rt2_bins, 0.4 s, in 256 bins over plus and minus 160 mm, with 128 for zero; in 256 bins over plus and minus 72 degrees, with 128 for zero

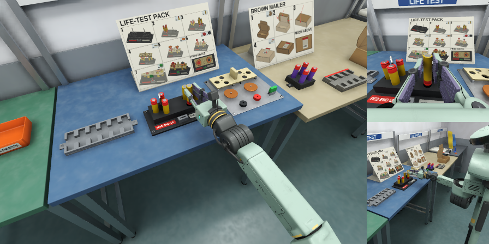R 771 -326 106, 100 8 0, 8 -100 -1, 21. Base. Camera 302 -112 517, 63 -23 -74, -40 -92 -5

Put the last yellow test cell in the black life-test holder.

0 128 129 114 128 127 128 218 128 128 128
